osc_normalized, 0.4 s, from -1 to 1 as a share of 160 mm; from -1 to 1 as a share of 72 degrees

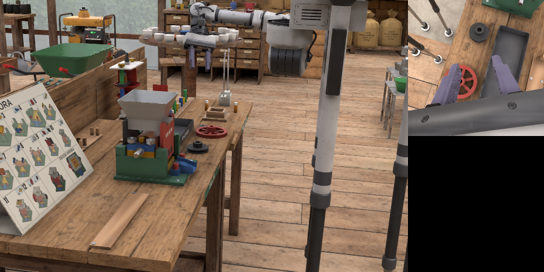R 558 -281 1057, -16 60 -79, 88 45 17, 46. Base. Camera 191 1586 1399, 17 -94 -30, -98 -19 2

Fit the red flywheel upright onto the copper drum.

[-0.097, -0.413, -0.490, 0.067, 0.120, -0.114, 0.17, 0.000, 0.000, 0.000]
